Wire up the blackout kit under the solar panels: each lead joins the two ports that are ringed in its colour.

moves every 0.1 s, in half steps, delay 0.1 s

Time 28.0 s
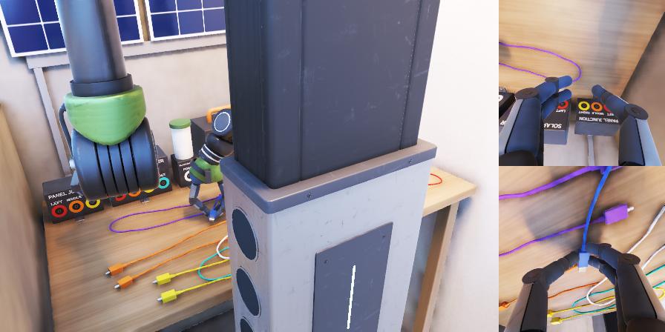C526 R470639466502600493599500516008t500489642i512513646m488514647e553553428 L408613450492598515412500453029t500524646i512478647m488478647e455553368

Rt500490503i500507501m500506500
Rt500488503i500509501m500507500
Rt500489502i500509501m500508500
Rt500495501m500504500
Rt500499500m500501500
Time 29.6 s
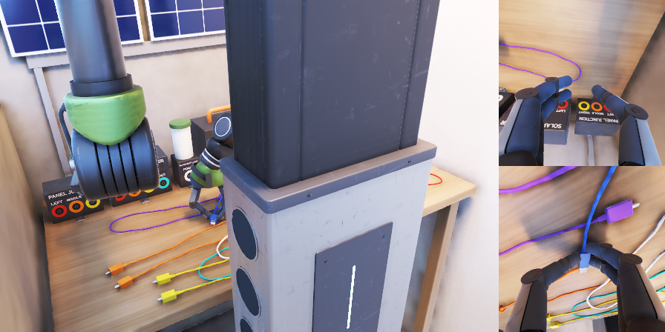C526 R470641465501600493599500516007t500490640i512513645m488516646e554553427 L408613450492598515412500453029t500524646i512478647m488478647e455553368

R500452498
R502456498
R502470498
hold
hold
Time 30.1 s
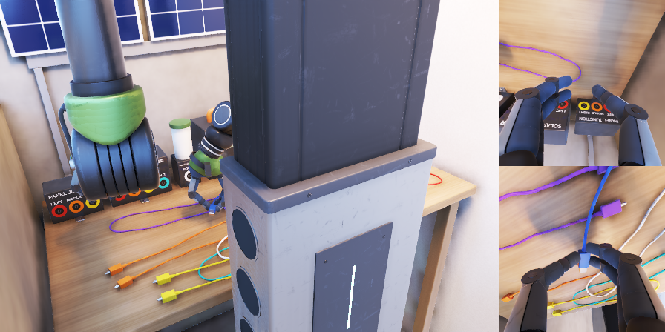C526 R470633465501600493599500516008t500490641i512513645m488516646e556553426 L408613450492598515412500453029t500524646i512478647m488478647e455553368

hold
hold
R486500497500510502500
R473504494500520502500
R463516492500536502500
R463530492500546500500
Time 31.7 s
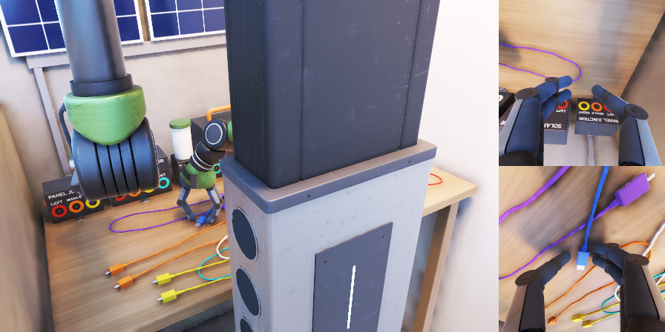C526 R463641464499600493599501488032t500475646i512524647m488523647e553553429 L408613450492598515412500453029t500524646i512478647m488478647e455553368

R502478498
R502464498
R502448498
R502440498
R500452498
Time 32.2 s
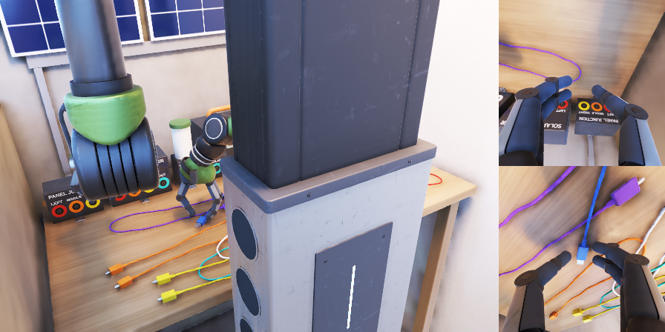C526 R463636464498600493599501488031t500476645i512523647m488523647e554553428 L408613450492598515412500453029t500524646i512478647m488478647e455553368

hold
hold
hold
hold
L492486500
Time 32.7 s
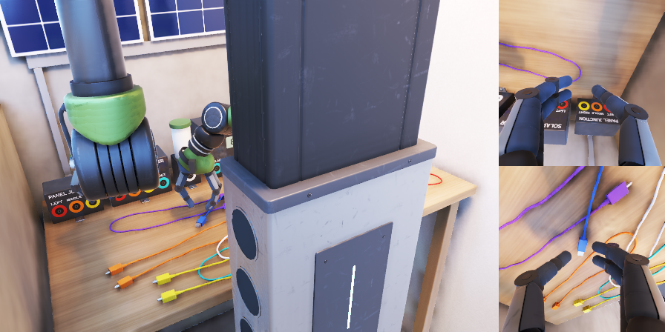C526 R463630464499600493599501488031t500476645i512523647m488523647e556553427 L408613450492598515412500453029t500524646i512478647m488478647e455553368

L484472501
L471452504
L460436504
L447420508
L441410508
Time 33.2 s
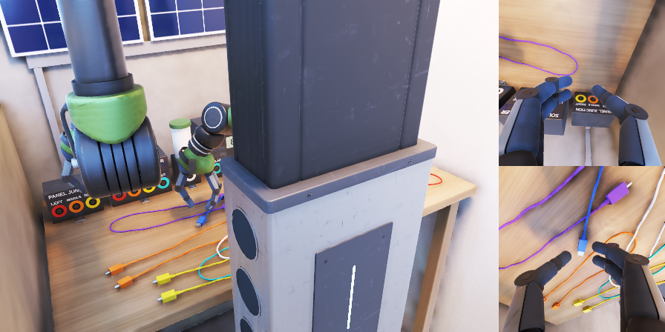C526 R463630464499600493599501488031t500476645i512523647m488523647e556553427 L403606451492598515412500453029t500524646i512478647m488478647e455553370

L441412508
L447418508
R502498498 L458434504
L469450502
L482470500
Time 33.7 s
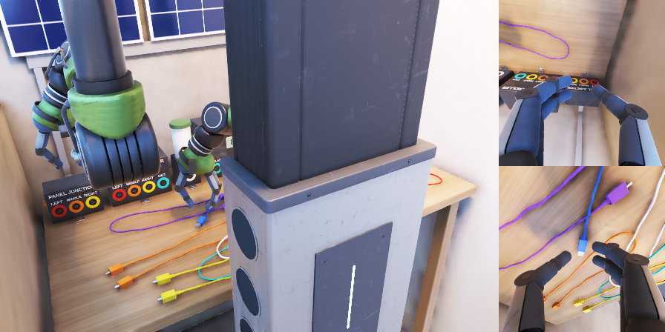C526 R463630464499600493599501488031t500476645i512523647m488523647e556553427 L392590453492598516412500453029t500524646i512478647m488478647e452553377

hold
hold
hold
hold
B500496500
B499486500
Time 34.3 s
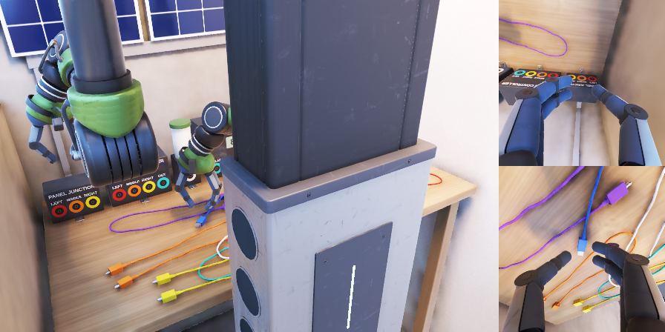C526 R464630464499600493599501488031t500476645i512523647m488523647e556553427 L390588453492598515412500453029t500524646i512478647m488478647e451553379

B499470500
B498456500
B498446500
L513494505 B497442500
B497444500
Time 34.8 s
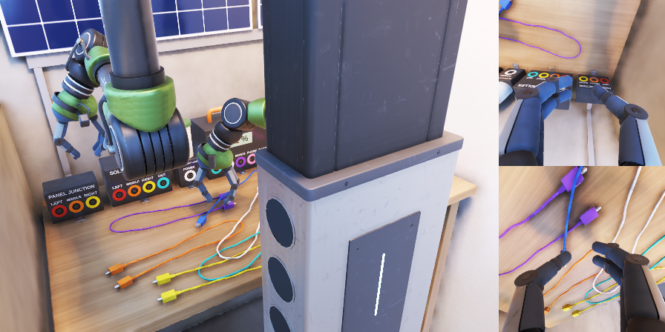C526 R478630471499600493599500488031t500476645i512523647m488523647e571553434 L405588460492598516412500453029t500524646i512478647m488478647e466553387

B498452500
B499464500
B499480500
hold
hold
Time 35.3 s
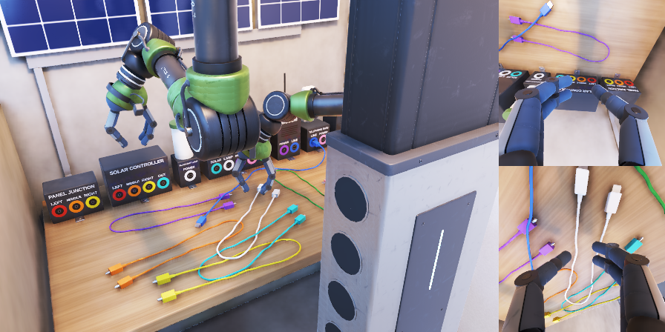C526 R500630481498600493599501488031t500476645i512523647m488523647e591553444 L427587471491598515412499453029t500524646i512478647m488478647e486553396

hold
hold
L508496502
hold
hold
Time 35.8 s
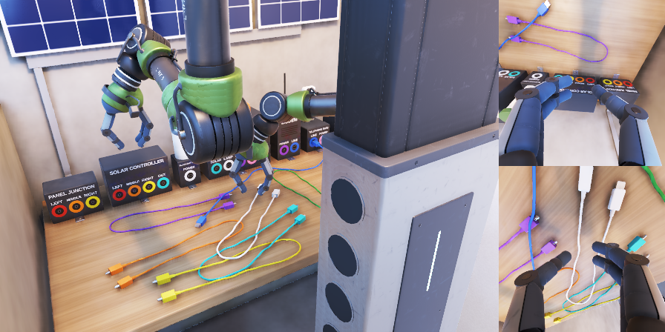C526 R498630480499600493599500488031t500476645i512523647m488523647e591553443 L425588469492598516412500453029t500524646i512478647m488478647e486553396

hold
hold
hold
hold
hold
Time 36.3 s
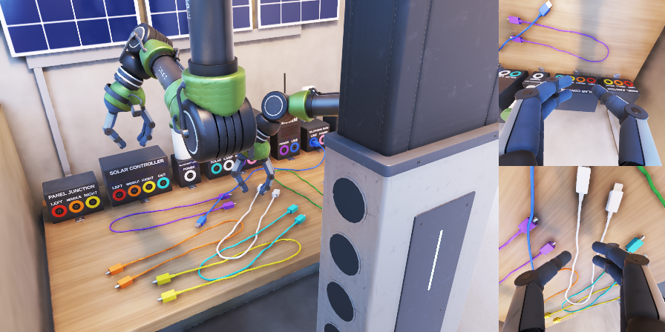C526 R498630481499600493599501488031t500476645i512523647m488523647e591553444 L425588470492598515412500453029t500524646i512478647m488478647e486553396

hold
R517494508500496500500
R532490515500490500500
R543488521500470500500
R543488521500448500500
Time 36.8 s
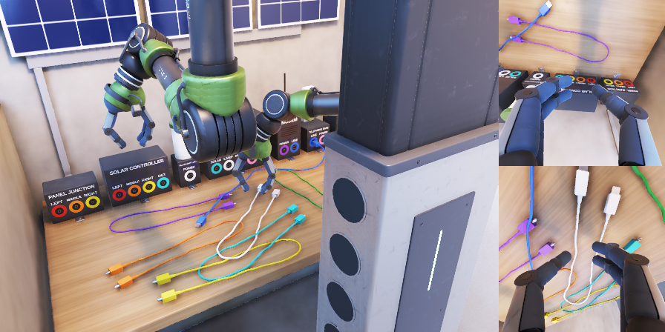C526 R500630482499600493600501490031t500476645i512523647m488523647e591553443 L425587470492598515412500453029t500524646i512478647m488478647e486553396

R533486519500424500500
R522488515500408500500
R511490508500398500500
R504492503500394500500
R496492497500394500500
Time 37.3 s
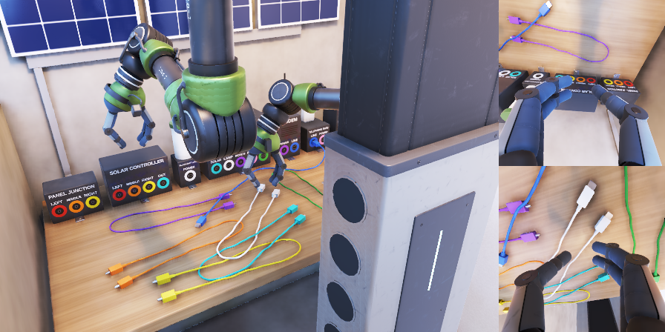C526 R507628485503600493592500538031t500476645i512523647m488523647e588553444 L425587470492598515412500453029t500524646i512478647m488478647e486553396

R493492494500394500500
R489494492500394500500
R486496491498394500500
R482496490498394500500
R480496488500396500500
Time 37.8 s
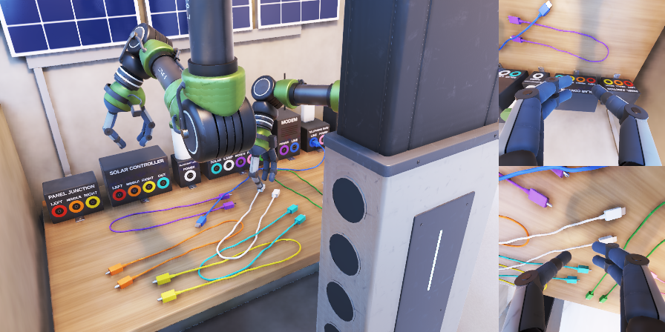C526 R505627485506600497543500590031t500476645i512523647m488523647e577553452 L425587470492598515412500453029t500524646i512478647m488478647e486553396

R480498486505396505500
R479498483512398511500
R479498483519400518500
R479498481524402523500
R479498481524400523500
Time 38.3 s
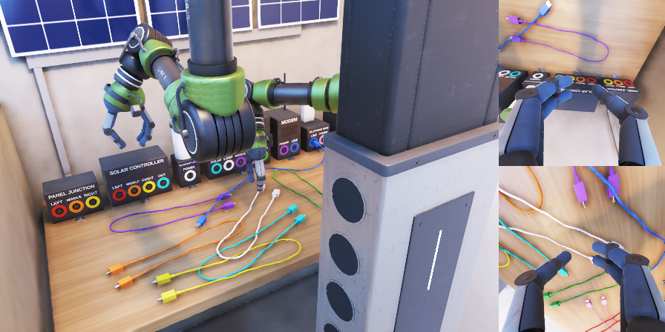C526 R501626483501600506473494596031t500476645i512523647m488523647e570552455 L425588470492598515412500453029t500524646i512478647m488478647e486553396

R479500481523400519500
R477498483522398511500
R477498485522398504500
R475500485519396498500
R475500485516396493500
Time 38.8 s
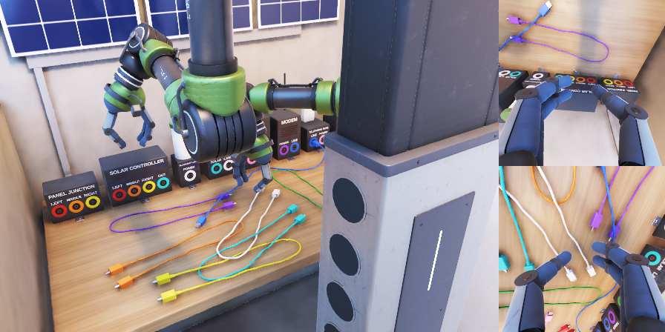C526 R496626480481597515420476554031t500476645i512523647m488523647e572552452 L425587470492598515412500453029t500524646i512478647m488478647e486553396

R473500484511396484500
R471498484511398478500
R469498483508400469500
R467498483505402464500
R465498481505402466500
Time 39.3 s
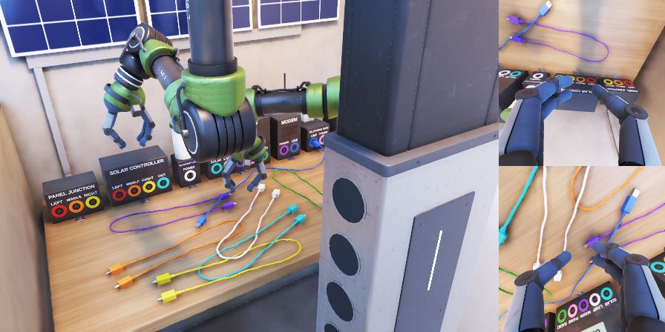C526 R490626477482598509402483486031t500476645i512523647m488523647e565551451 L425587470492598515412500453029t500524646i512478647m488478647e486553396

R465498481503400474500
R466498479503398484500
R468498479502396492500
R469500479503394496500
R469500481502394500500
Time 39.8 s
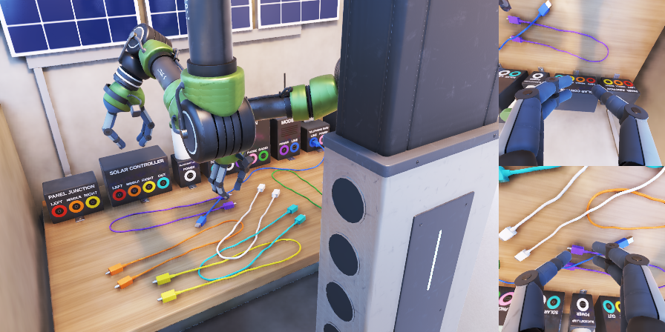C526 R482626473494600504433499426031t500476645i512523647m488523647e557549450 L425588470492598515412500453029t500524646i512478647m488478647e486553396

R467500481502394500500
R467500481500396500500
R467502481500394500500
R465502481500394502500
R467502481500394502500
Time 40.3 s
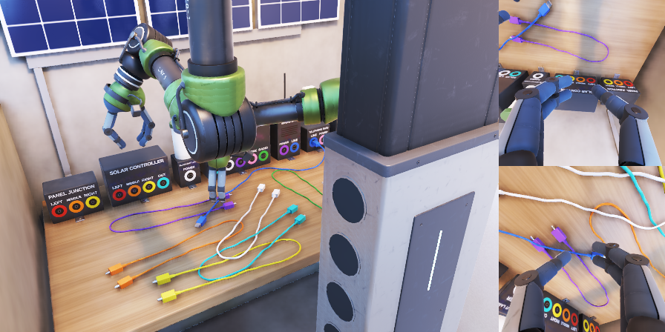C526 R475627469494600500500500400031t500476645i512523647m488523647e563551448 L425588470492598515412500453029t500524646i512478647m488478647e486553396

R465502481500396502500
R467502481502396502500
R467504483502396502500
R470506486502404502500
R474508489500416502500
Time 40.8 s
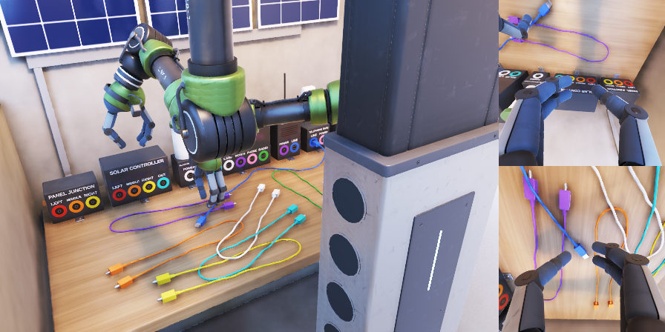C526 R468628465496600495567499425031t500476645i512523647m488523647e566552448 L425588470492598515412500453029t500524646i512478647m488478647e486553396

R478510489500434502500
R485512493500452502500
R491508494500472502500
R496504497500486502500
hold
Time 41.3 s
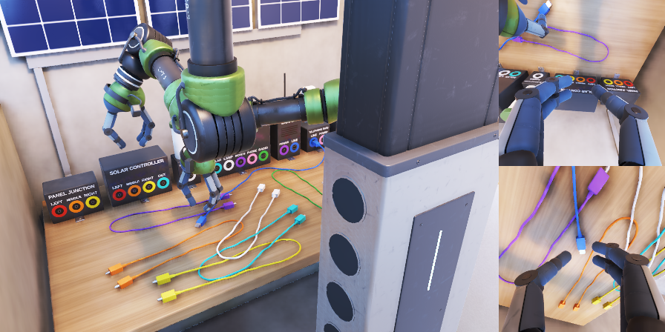C526 R464630463498600494592500462031t500476645i512523647m488523647e564551450 L425588470492598515412500453029t500524646i512478647m488478647e486553396

hold
hold
hold
hold
R502524498
R503548496502502500500
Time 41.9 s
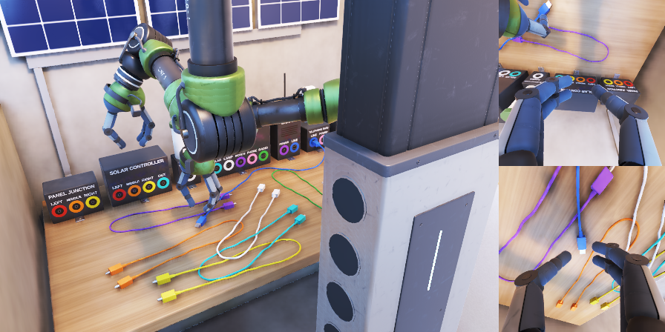C526 R464630463497600493593500464031t500476645i512523647m488523647e564551450 L425588470492598515412500453029t500524646i512478647m488478647e486553396

R503560496
R503558496
R502544498500500500500t500506499i500495499m500495499
R502532498t500502500i500498500m500499500
R502518498t500509497i500493498m500493498
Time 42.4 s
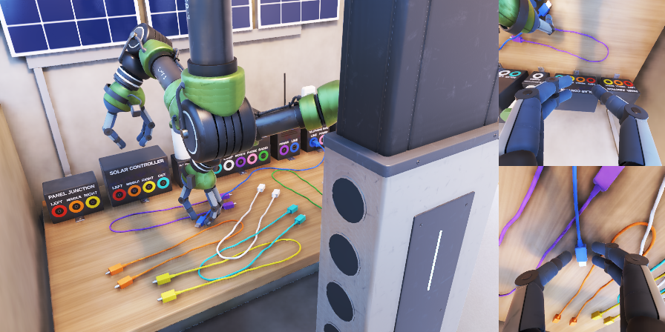C526 R464641463497600494593500463026t500478645i512521646m488521646e560550450 L425588470492598515412500453029t500524646i512478647m488478647e486553396

Rt500499500i500501500m500501500
Rt500498501i500501501
Rm500503501
Rt500497501i500502502
Rt500497501i500502502
Rt500497501i500502502
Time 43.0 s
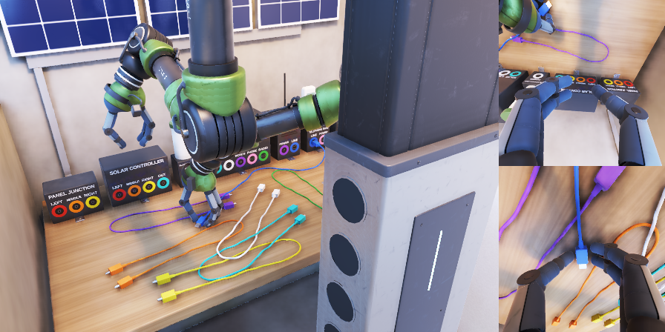C526 R464642463498600494593500463025t500479645i512521646m488521646e559550450 L425588470492598515412500453029t500524646i512478647m488478647e486553396

Rt500497501
R504508499t500503500i500497501m500495500
Rt500504500
Ri500496501
Rt500504500m500495500
Rt500504500m500495500
Rt500504500i500501500m500495500
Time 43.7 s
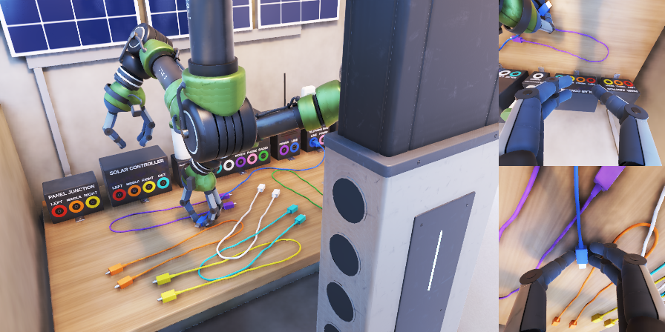C526 R464641463498600494593500463018t500483645i512520646m488516647e559550450 L425587470492598515412500453029t500524646i512478647m488478647e486553396

R504504499t500500501i500500501m500499500
R504498499t500515493i500487496m500488495
R504484499t500529482i500474489m500475487
R502468498t500538472i500467483m500467480
R502452498t500535475i500469484m500466480
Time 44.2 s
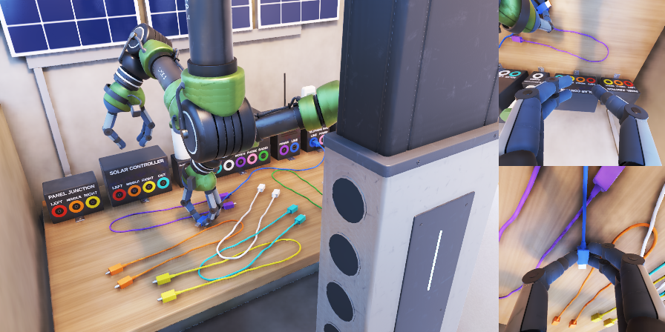C526 R464641463498600494593500463011t500488643i512517645m488514646e560550450 L425588470492598515412500453029t500524646i512478647m488478647e486553396

R504448499
R502456498t500533477m500465479
hold
hold
R502496500
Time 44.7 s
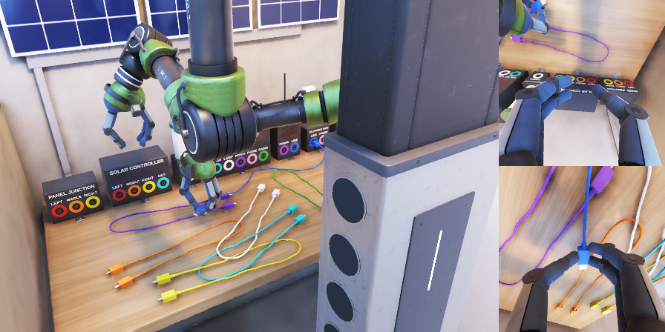C526 R464633463497600494593500463010t500489642i512517645m488514646e564551450 L425587470492598515412500453029t500524646i512478647m488478647e486553396

hold
hold
R516494511
R529490526
R552486547498506500500
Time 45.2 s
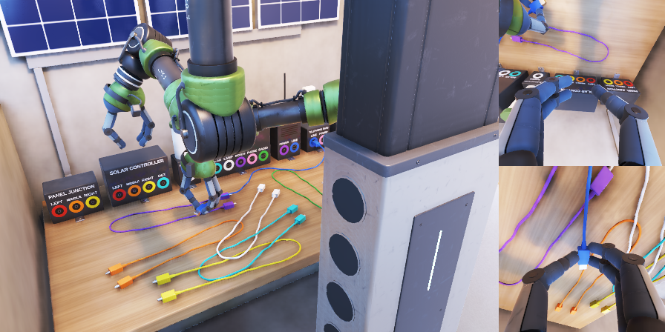C526 R465632464497600494593500463010t500489642i512517645m488514646e564551450 L425588470492598515412500453029t500524646i512478647m488478647e486553396

R566484565498510500500
R585482583498520500500t500533478i500468483m500464478
R597480593498530498500
R606482601498540498500
R609484604498548498500
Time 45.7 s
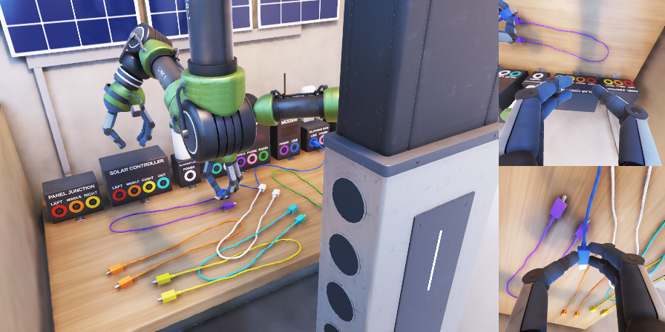C526 R479629478497600492588499453010t500489642i512517645m488514646e575553450 L425588470492598515412500453029t500524646i512478647m488478647e486553396

R609488606498556498500
R609492606499564496500
R609494608499570496500
R609496606496578497500
R607498606496582497500
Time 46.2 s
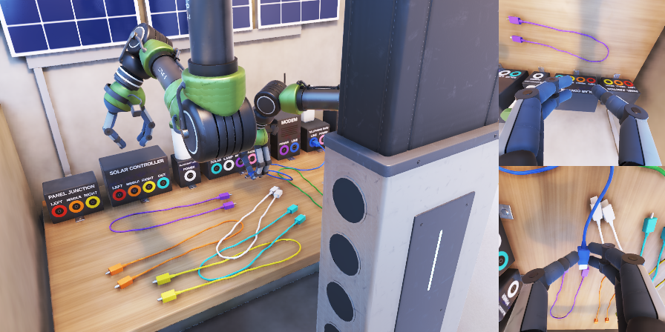C526 R501627500495600492562496421010t500489642i512517645m488514646e586553446 L425587470492598515412500453029t500524646i512478647m488478647e486553396

R604502601496586497500
R598504598496586497500t500532479
R593504593496588499500
R590504588496588499500
R585506585496588499500
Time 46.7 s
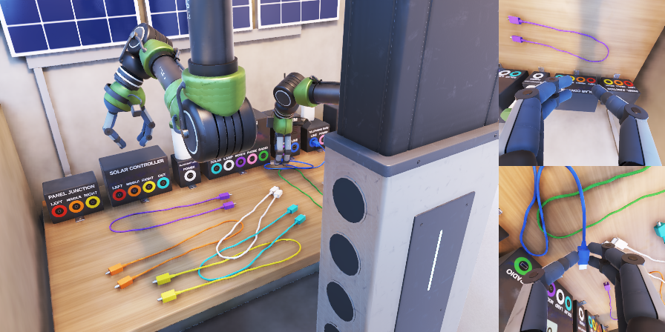C526 R521627519491599491508492401010t500489643i512517645m488514646e586553445 L425587470492598515412500453029t500524646i512478647m488478647e486553396

R581508582496588499500
R576510579496588501500
R570512578498588502500
R564514576498588502500
R553516570498580502500
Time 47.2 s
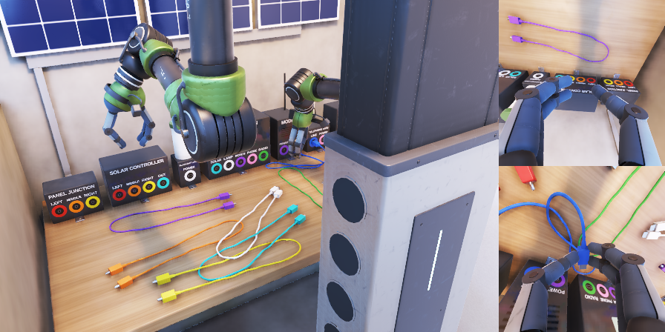C526 R536630536485599495450488414010t500489643i512517645m488514646e581553451 L425587470492598515412500453029t500524646i512478647m488478647e486553396

R540520565498570502500
R523522556500552502500t500532480m500463477
R509522547500534500500
R502516529500518500500
hold
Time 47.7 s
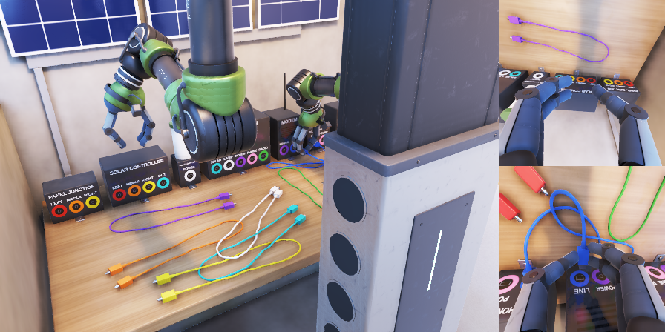C526 R542634548483598500420486441010t500488643i512517645m488514646e576552463 L425587470492598515412500453029t500524646i512478647m488478647e486553396

hold
hold
hold
R500498500
R497498505500502498500
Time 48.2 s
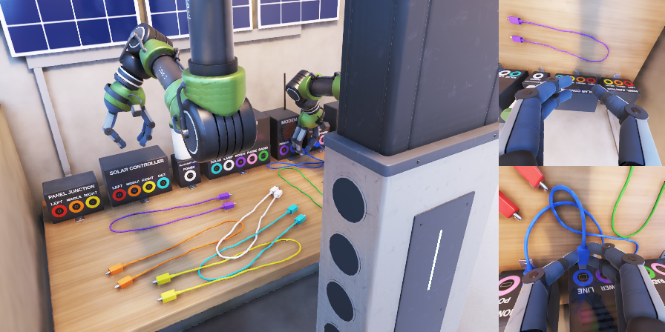C526 R542635549483599501419486443010t500488643i512517645m488514646e575551465 L425587470492598515412500453029t500524646i512478647m488478647e486553396

R494496509501502496500
R492496511501502494500
R492496511501502494500
R490496510503502495500
R492496511
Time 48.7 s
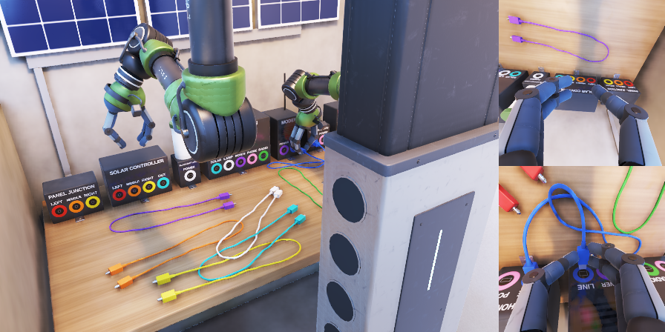C526 R540634551486599501418489444010t500488643i512517645m488514646e573550468 L425587470492598515412500453029t500524646i512478647m488478647e486553396

R494498511
R493498513500500500500
R493498513t500532481m500463476
R493498513
R494498511
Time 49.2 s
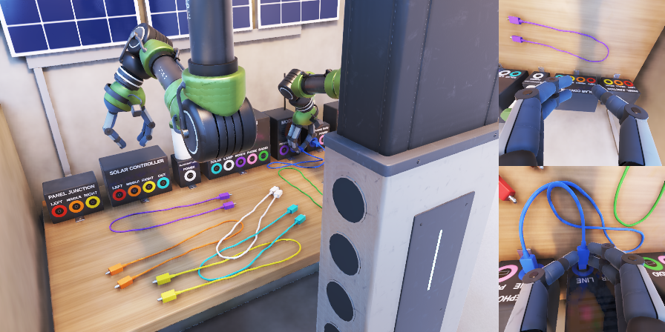C526 R539634554487599502418490444010t500488643i512516645m488514646e571549471 L425587470492598515412500453029t500524646i512478647m488478647e486553396

R493498513
R493496515
R492496517
R492496517
R492494521
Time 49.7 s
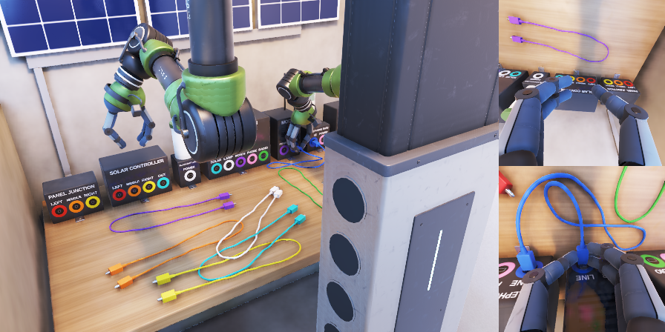C526 R538634555487599501418490444010t500487644i512515645m488514646e570548473 L425587470492598515412500453029t500524646i512478647m488478647e486553396

R489494524
R488494528
R486494530t500536474i500470484m500467481
R485492532
R483492533
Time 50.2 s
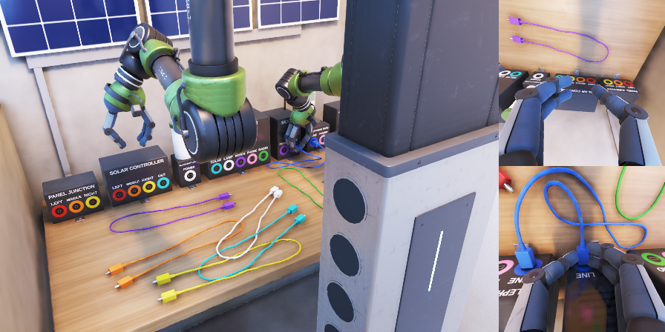C526 R537635556487599501418490444010t500488643i512516645m488514646e568548475 L425587469492598516412500453029t500524646i512478647m488478647e486553396

R482492537
R479492541
R499502504500500500500
hold
hold
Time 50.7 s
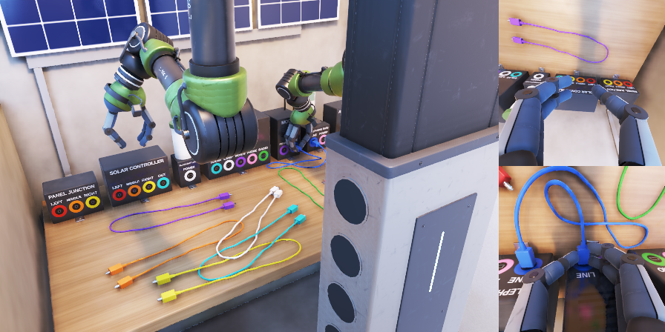C526 R537635556487599502418491443010t500488643i512516645m488514646e568547476 L426587469492598516412500453029t500524646i512478647m488478647e486553396

hold
R497502505
hold
hold
R500502502
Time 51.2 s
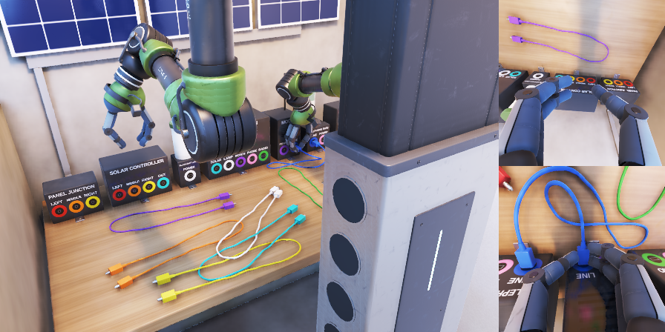C526 R537635556487599502418490444010t500488643i512516645m488514646e569548475 L425587470492598516412500453029t500524646i512478647m488478647e486553396

R503502495
R504502493
hold
hold
hold
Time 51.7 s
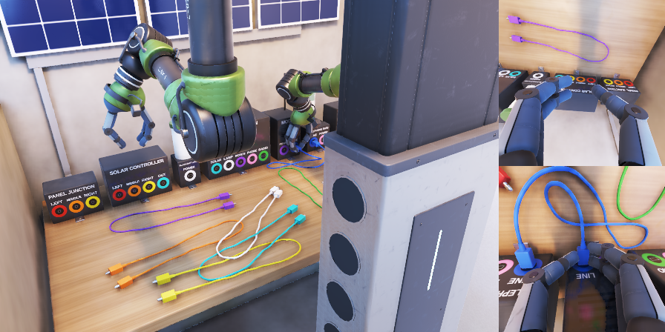C526 R537635556487599502418490444010t500488643i512516645m488514646e569548474 L425588470492598515412500453029t500524646i512478647m488478647e486553396

R504502493t500524486i500479491m500477490
Rt500506497i500495498m500494498
Rt500499500i500501500m500501500
Rt500498500i500502500m500502500
Rt500498500i500503500m500503500
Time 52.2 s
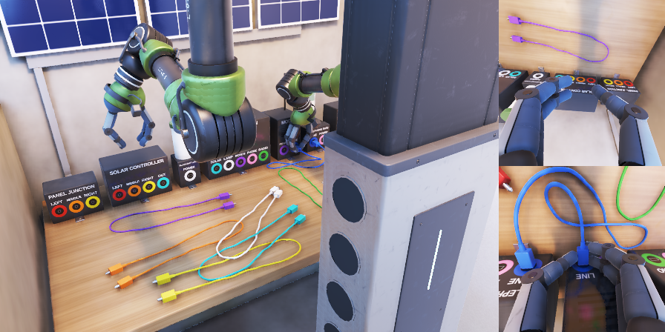C526 R537635556487599502418490444014t500486643i512518646m488516646e569548474 L425587470492598515412500453029t500524646i512478647m488478647e486553396

Rt500498500
Ri500501500
Rt500498500i500499500m500503500
Rt500496501i500500501
Rt500496502
Rt500496502i500501501
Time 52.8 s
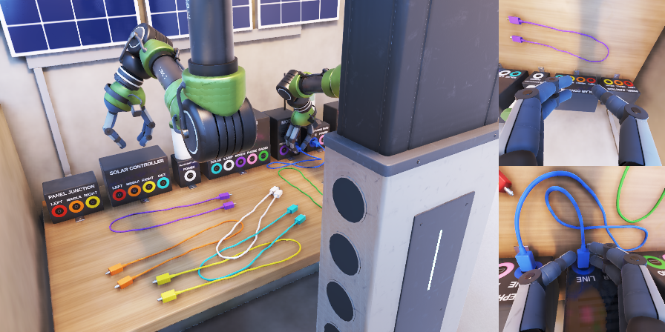C526 R538635555487599501418490444020t500483643i512520646m488520647e569548474 L425587470492598515412500453029t500524646i512478647m488478647e486553396

Rt500497501i500501500
R503494496t500496501i500503500m500502500
R504480493
R507464485m500502500
R513446474t500499500
